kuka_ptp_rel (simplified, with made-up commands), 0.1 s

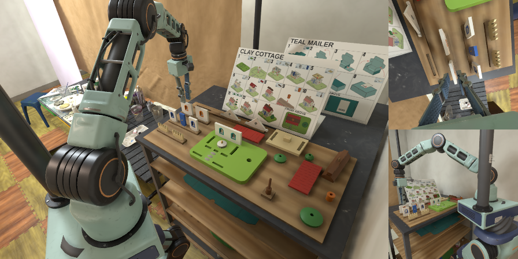R joints -46 49 8 66 -6 65 122, 429 481 114, 0 0 -100, -93 -37 0, 24. Torso joints 309. Base. Camera 113 -353 598, 30 74 -61, 89 -45 -11

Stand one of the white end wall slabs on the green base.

PTP_REL {A1 -0.05, A2 0.44, A3 -0.15, A4 0.49, A5 0.03, A6 -0.98, A7 0.23}
